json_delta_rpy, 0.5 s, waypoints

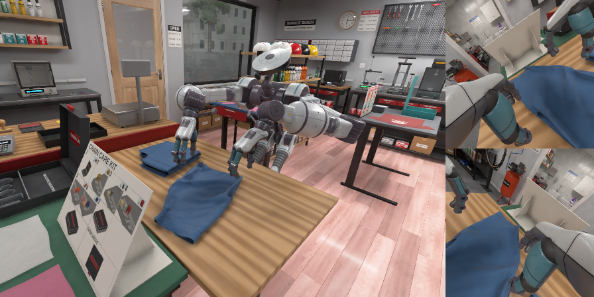R 964 50 146, 0 2 -100, 96 28 0, 76, tips 21 10 153, 30 106 155, 6 106 155. L 894 288 146, -1 -2 -100, -99 13 1, 77, tips 21 -10 153, 30 -107 155, 6 -107 154. Base. Camera 1593 696 572, -74 -54 -39, -60 80 5

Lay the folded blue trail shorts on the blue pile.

{"right": {"position": {"x": -0.1, "y": 0.7, "z": -64.5}, "rotation": {"roll": 1.8, "pitch": 0.4, "yaw": 0.4}, "thumb": {"thumb_x": 0.1, "thumb_y": -0.2, "thumb_z": 0.0}, "index": {"index_x": -0.1, "index_y": -0.2, "index_z": -0.1}, "middle": {"middle_x": 0.0, "middle_y": 0.2, "middle_z": 0.0}}, "left": {"position": {"x": 46.3, "y": -65.1, "z": -69.6}, "rotation": {"roll": -1.6, "pitch": 0.0, "yaw": 10.1}, "thumb": {"thumb_x": 0.1, "thumb_y": 0.3, "thumb_z": 0.0}, "index": {"index_x": 0.0, "index_y": -0.2, "index_z": 0.0}, "middle": {"middle_x": 0.0, "middle_y": -0.2, "middle_z": 0.0}}, "base": {"forward": 0.0, "left": 0.2, "turn_left": 0.0}}
